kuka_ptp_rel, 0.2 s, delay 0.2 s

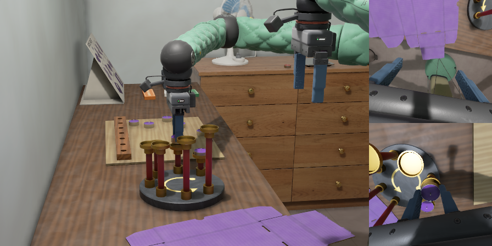R joints 94 31 -93 102 -87 88 -113, 758 -27 133, 0 0 -100, 7 -100 0, 36. L joints 110 67 -83 133 113 -103 68, 518 294 324, 0 0 -100, 0 -100 0, 110. Torso joints 575. Base. Camera 843 1270 548, -8 -96 -28, -100 8 0

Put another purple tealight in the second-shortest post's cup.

R: PTP_REL {A1 -0.25, A2 -0.02, A3 -0.11, A4 0.02, A5 -0.26, A6 -0.19, A7 0.04}
R: GRIP(28.6)
